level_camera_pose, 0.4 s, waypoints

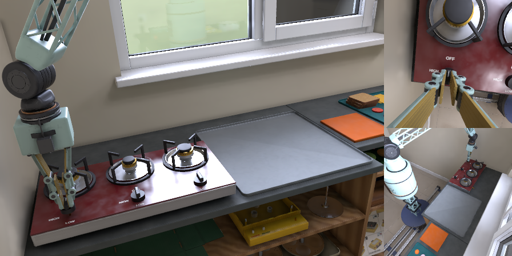R -381 531 735, 0 100 0, 95 0 31, 10. Base. Camera 1409, -3 43 90, 100 7 0
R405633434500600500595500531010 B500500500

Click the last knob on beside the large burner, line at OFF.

R405635434500600500595500531000
